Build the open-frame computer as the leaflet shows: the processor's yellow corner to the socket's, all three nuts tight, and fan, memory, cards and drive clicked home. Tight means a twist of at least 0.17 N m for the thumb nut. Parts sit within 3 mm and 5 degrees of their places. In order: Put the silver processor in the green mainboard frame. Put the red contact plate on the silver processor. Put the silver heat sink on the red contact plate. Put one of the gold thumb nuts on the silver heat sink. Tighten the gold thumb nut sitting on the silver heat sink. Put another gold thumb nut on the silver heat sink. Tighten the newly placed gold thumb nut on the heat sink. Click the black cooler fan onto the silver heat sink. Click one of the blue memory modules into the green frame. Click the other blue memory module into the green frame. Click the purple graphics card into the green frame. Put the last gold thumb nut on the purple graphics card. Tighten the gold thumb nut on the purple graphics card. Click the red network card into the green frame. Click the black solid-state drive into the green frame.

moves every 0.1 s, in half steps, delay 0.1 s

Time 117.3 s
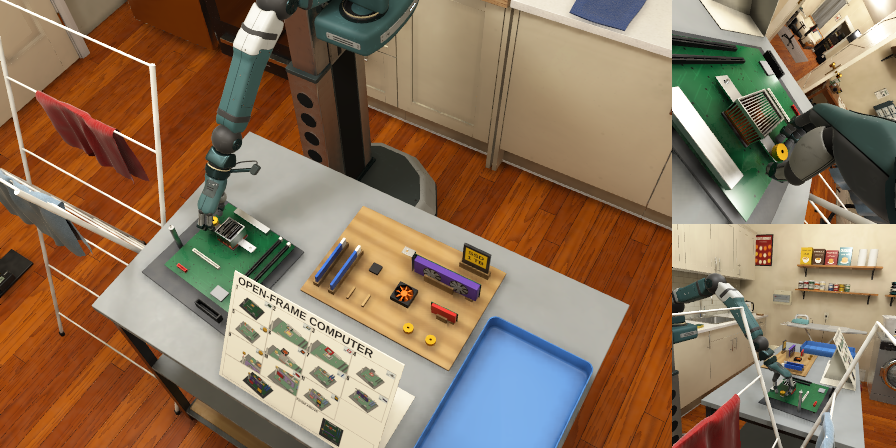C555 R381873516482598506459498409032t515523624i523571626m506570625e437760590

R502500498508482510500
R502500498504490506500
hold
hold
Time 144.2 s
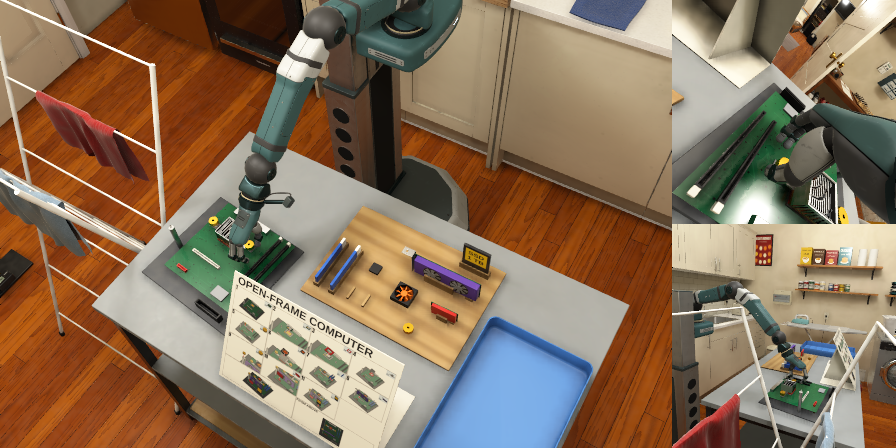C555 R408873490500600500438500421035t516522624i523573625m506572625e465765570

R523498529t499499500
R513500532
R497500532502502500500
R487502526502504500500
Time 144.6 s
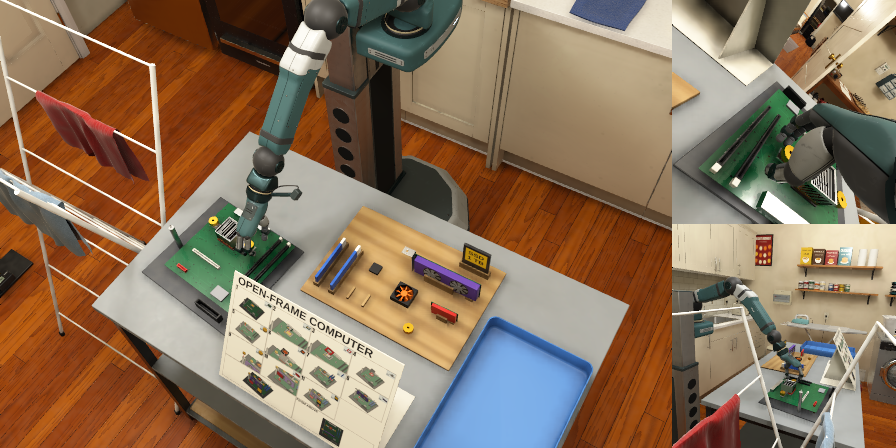C555 R411873495499600499438499421039t515521624i523573625m508579626e466760572

R488502520m499493499
Rm498489498
Ri500498500m498487498
Rm499485497
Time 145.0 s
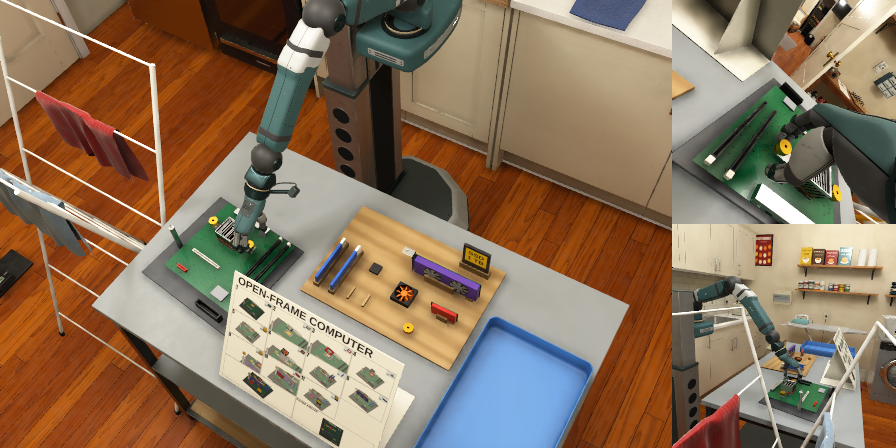C555 R409873497499600499437499422041t515521624i524575626m506581627e465760572

Ri500497500m499484497
R494504512500502498500i500496499m500483496
R483504522500506498500m500482495
R472502521502506498500i499495499m500482495
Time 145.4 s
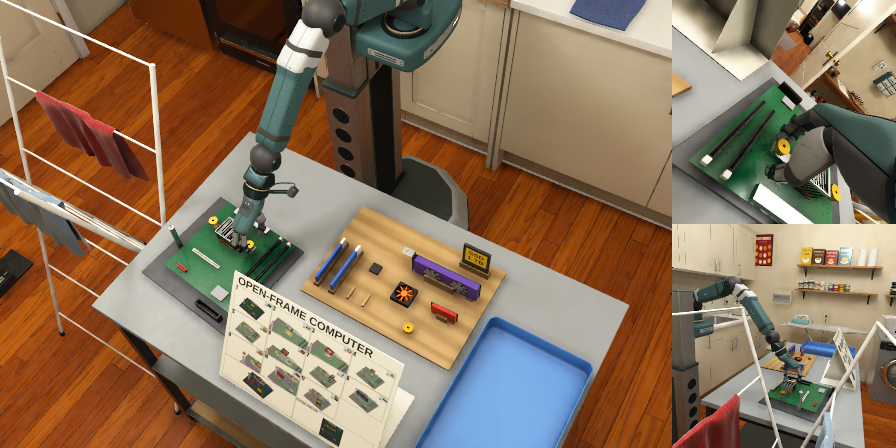C555 R406873498500600499435499424038t515521624i526578626m506570625e464760573

R470502505i498492499m499485495
R474502485i497490499m500498499
R479502469i498492499m500508503
R489500462500498500500i500499500m501510503
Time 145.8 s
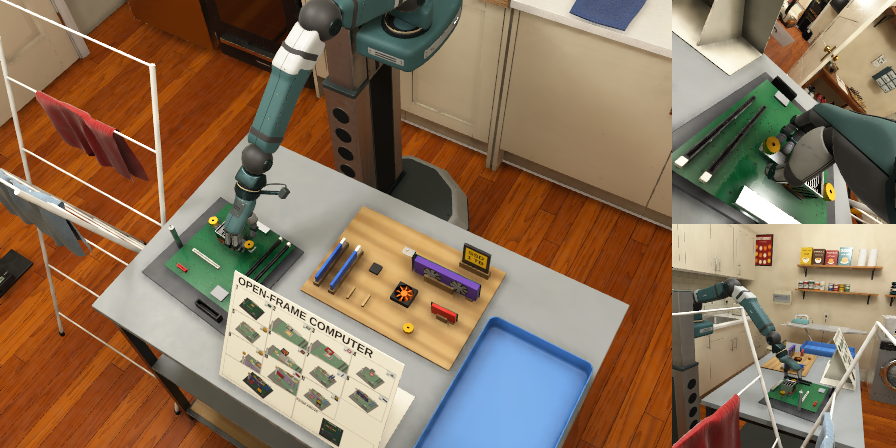C555 R402873495501600500435500424031t515521624i523568625m506567624e462765572

R505500466500496500500i501503501m500508503
R519498472498494502500m500504501
R529498477498494502500t504505500i500503500
R532498487t506508500
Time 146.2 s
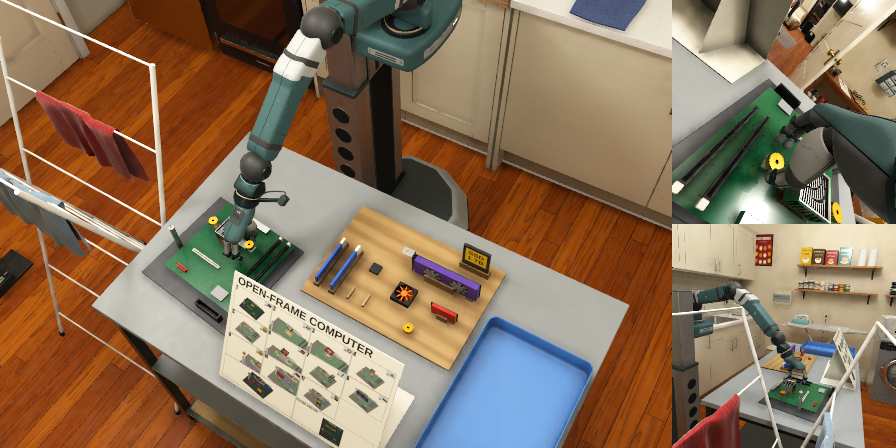C555 R406873490500600500438500421039t514518624i524572625m506572625e464767570

R528500503500498500500t505508500
R525500521t501503500
R523498529t499499500
R515500532500502500500
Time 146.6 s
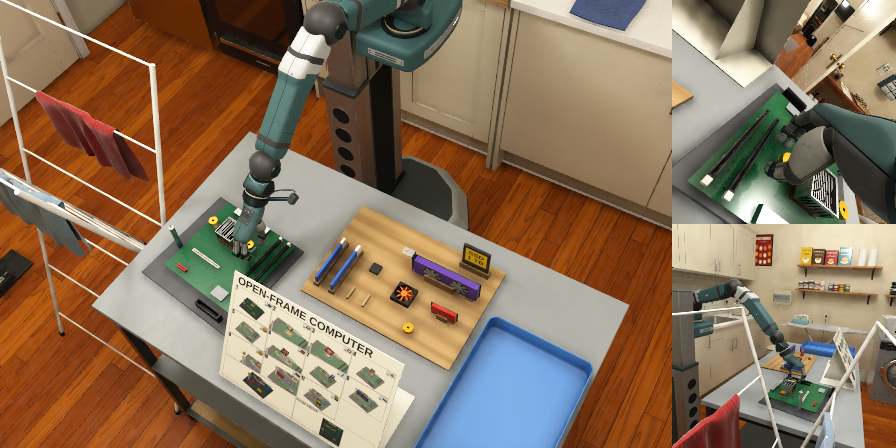C555 R411873494500600499439499421035t516522624i523572625m506573625e466762571

R497500530500504500500
R481502532500506500500
R469502535502508498500m499493499
R467502525502506498500m499489498
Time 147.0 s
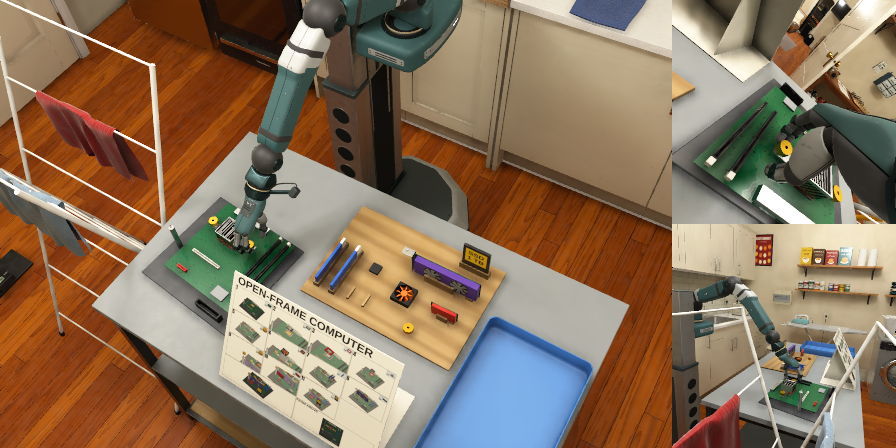C555 R408873498500600499436499423042t515521624i525578626m507579627e464760573

R466502505i499494500m499489498
R470502485i498491499m500497499
R477500469i499492499m500501500
R489500462500498500500i500499500m500503501
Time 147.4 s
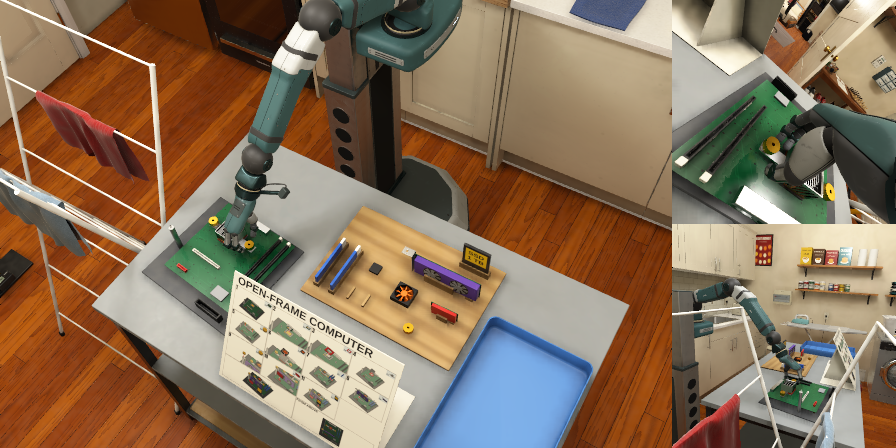C555 R402873495500600500435500424034t515521624i523570625m506571625e462765572

R505500466500496500500
R519500474498494502500
R529500477498494502500t503505500i500501500
R532500487t505507500
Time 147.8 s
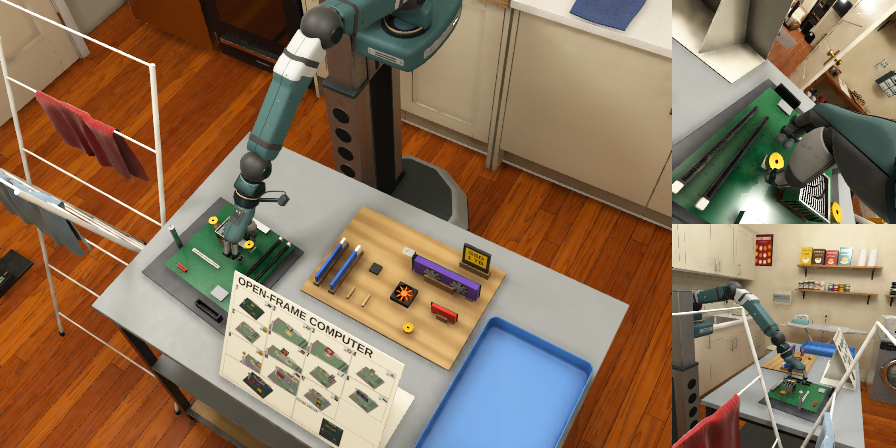C555 R406873490500600500438500421039t514518625i524572625m506572626e464767570

R528498503500498500500t505508500
R525498521t502503500
R523498527t499500500
R515500532500502500500t499499500
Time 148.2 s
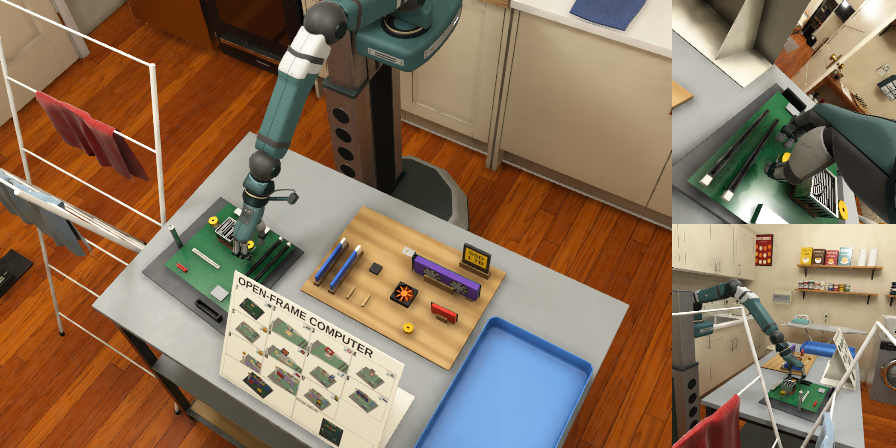C555 R410873493500600500439500421034t516523625i524572625m506572626e466762571

R497500530500504500500
R481502532500506500500m500497499
R469502535502508498500m499493498
R467502525502506498500m499489497
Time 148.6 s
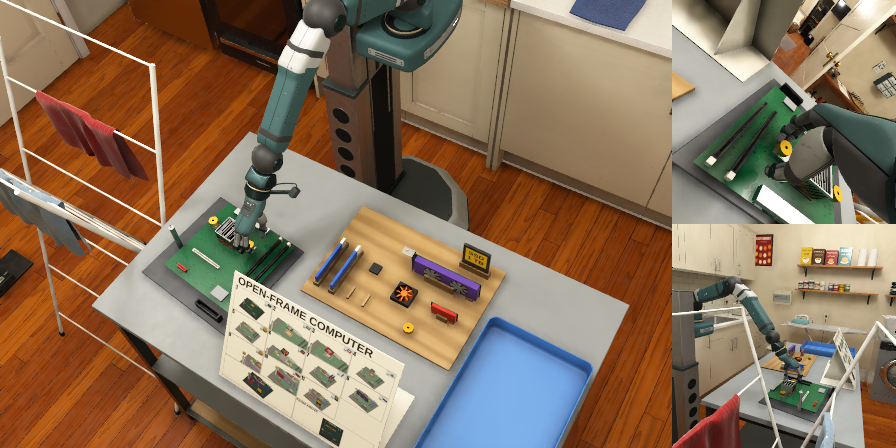C555 R408873498500600499436499423041t515522625i525577626m507579627e465760573

R466502505m500489498
R470502485i498491499m500496499
R477502469i498493499m500501500
R489500462500498500500i500499500m500503501
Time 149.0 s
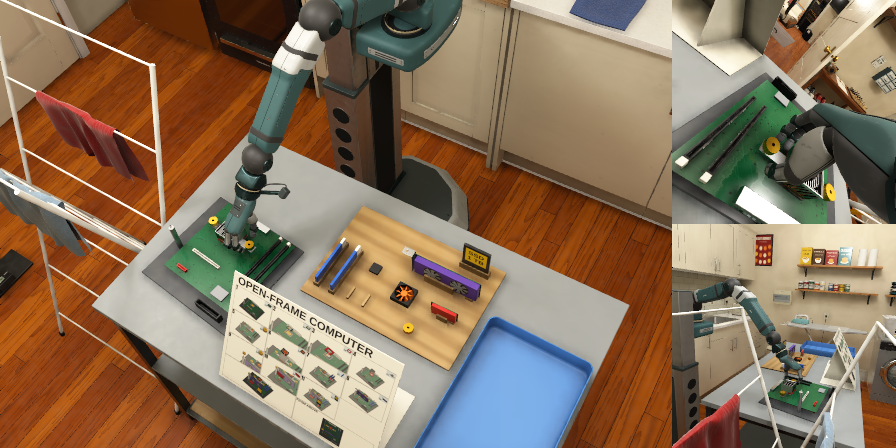C555 R402873495500600500435500424033t515522625i523570625m506570624e462765572

R505500466500496500500
R517498474498496500500
R527498477498494500500i500501500
R532498487t505508499
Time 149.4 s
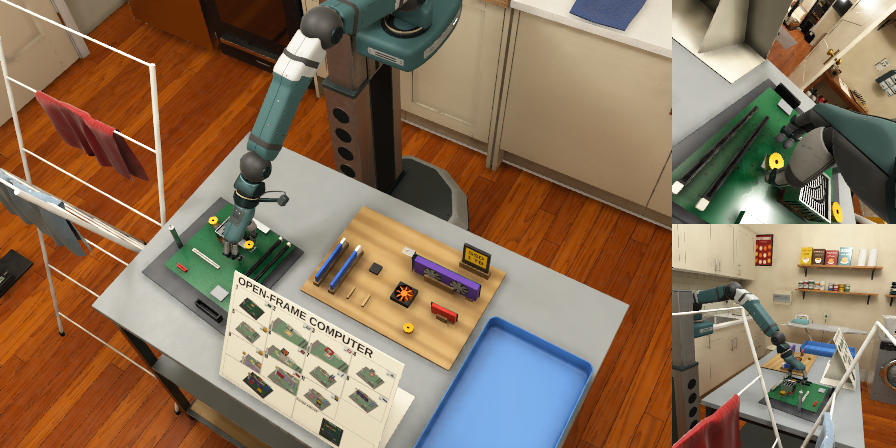C555 R405873490500600500437500422041t512515625i524572625m506572625e464767570

R528500503t505509499
R525500521500498500500t501503500
R523498529t500499500
R515500532500500500500t499498500
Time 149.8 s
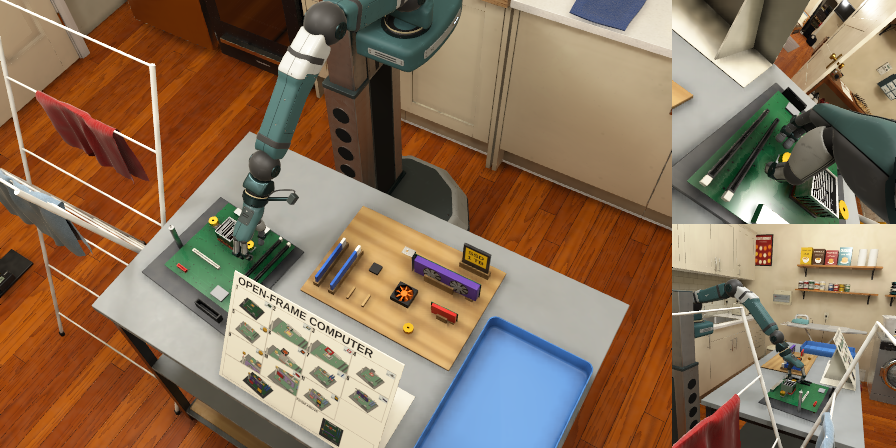C555 R410873493500600500439500421034t516523624i524572625m506572625e466762571

R499500530500504500500
R483502532500506498500
R469502535500508498500m499493498
R465502525m498489497
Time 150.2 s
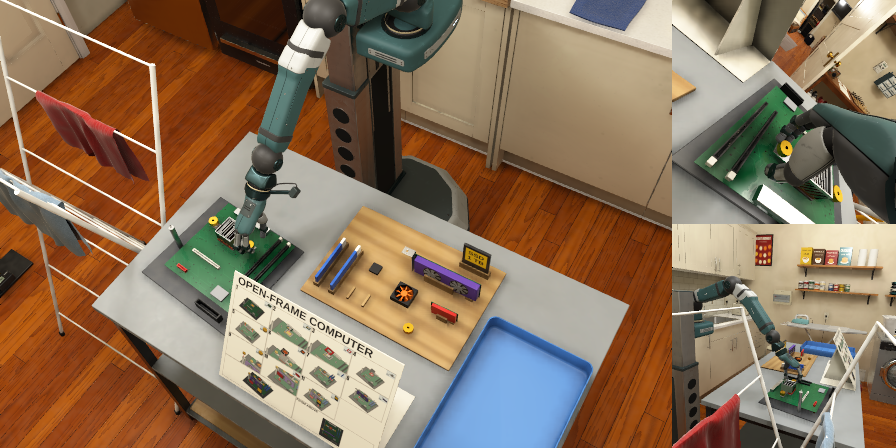C555 R408873498500600499436499423042t516521624i525577626m507580627e465760573

R466502505502504500500m499489497
R470502485i498491499m500495499
R475502469500500500500i498493499m500501501
R489500462500498500500i500499500m500503501
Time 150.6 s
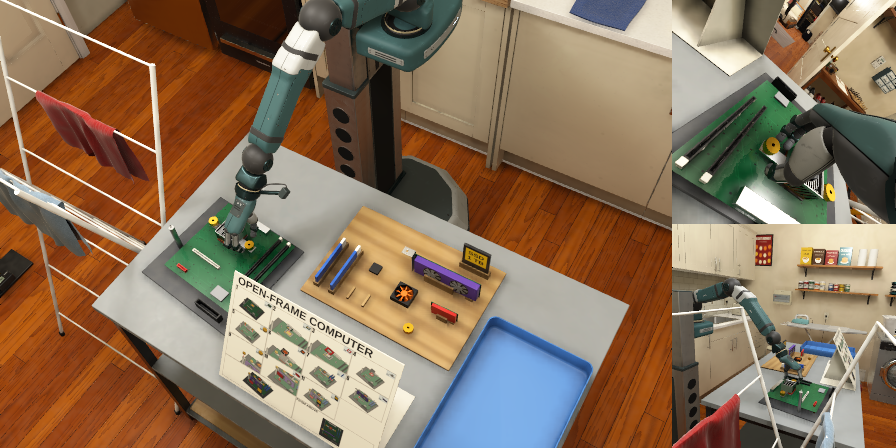C555 R402873495500600500435500424034t515521624i523571625m506570624e462765572

R505500466500496500500
R519498474500496500500
R527498479498494500500t504505500i500501500
R532498487t505508500
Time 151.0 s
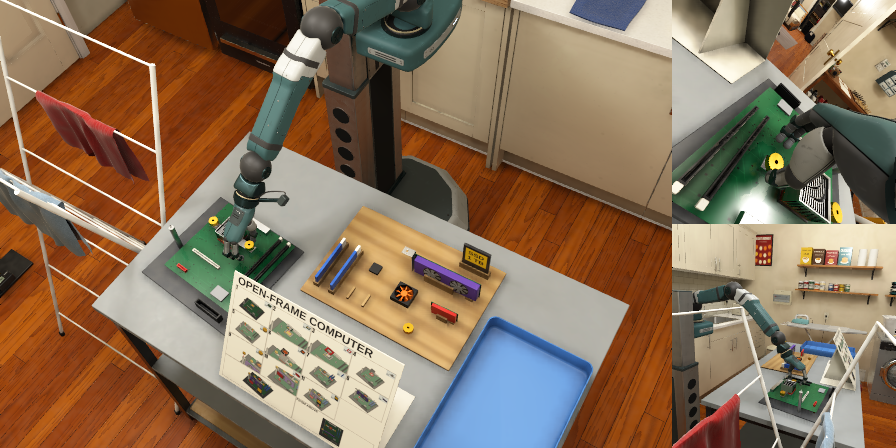C555 R405873490500600500437500422041t512516624i524572625m506572625e464767570

R528500503t505509500
R525500521500498500500t501503500
R523498529t500499500
R515500530500502500500t499498500
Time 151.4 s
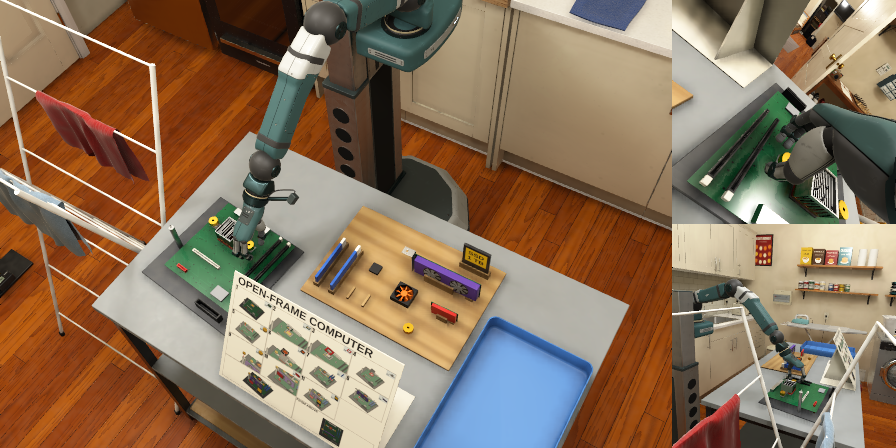C555 R410873493500600500439499421034t516523624i524572625m506572625e466762571

R499500530500504500500
R481502532502506498500
R469502535502508498500m499493499
R465502525m499489498
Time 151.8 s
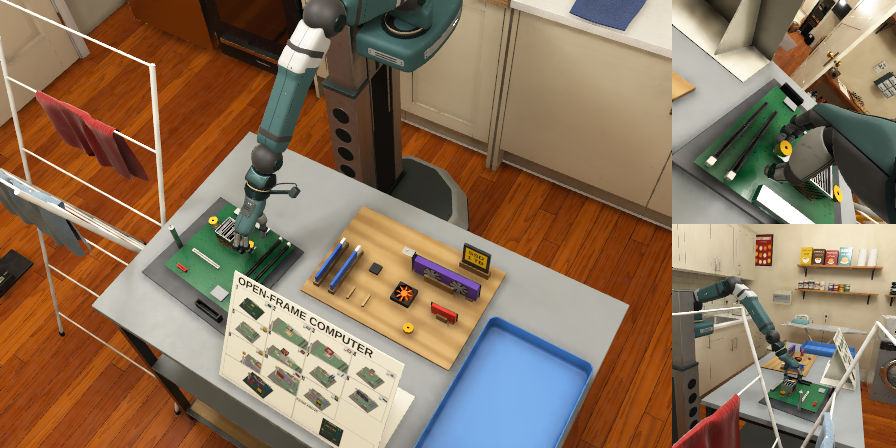C555 R407873498500600499436499423041t516521624i526579626m506576626e464760573

R466502505500504500500m500490498
R472502485i498491499m500496499
R477502469500500500500i499493500m500501501
R489500462500498500500i500499500m500503501
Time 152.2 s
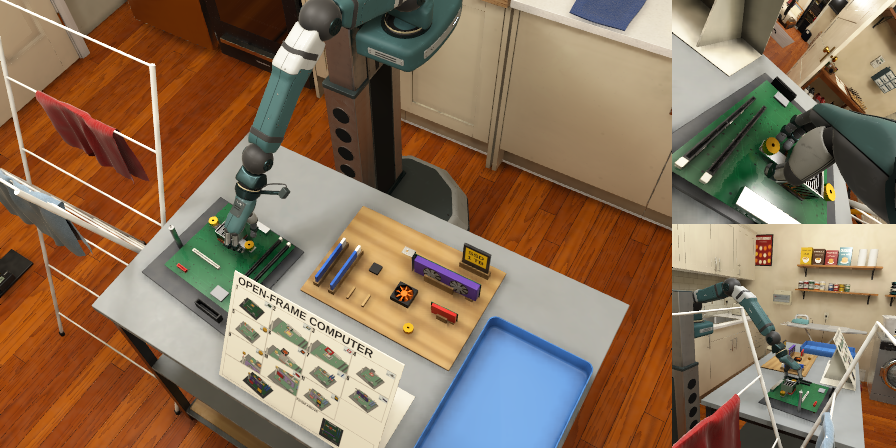C555 R402873495500600499435500424034t516521624i524571625m506570625e462765572

R505500466500496500500
R519498474500494500500i500502500
R527498477500494500500t504505500
R530500487t505508500
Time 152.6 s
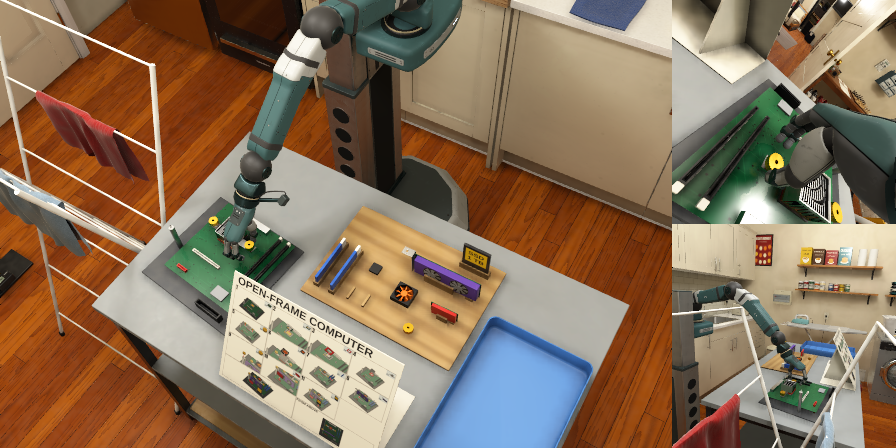C555 R406873490500600500438500422039t514518625i524572625m506572625e464767570

R528500505498498500500t504509499
R525500521t501503499
R523498527t500499500
R515500530t499498500
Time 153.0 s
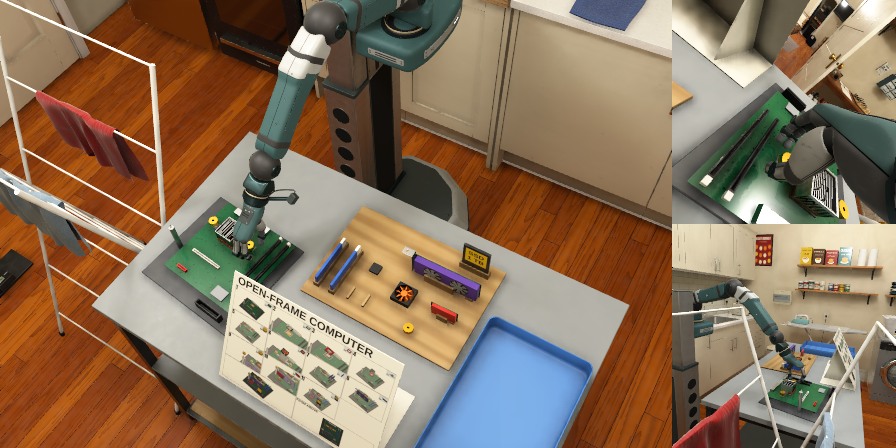C555 R410873493500600499438499421034t516523624i524572625m506572625e466763571

R499500532502502500500
R489502528502504500500
R488502520m499493498
Rm499489498
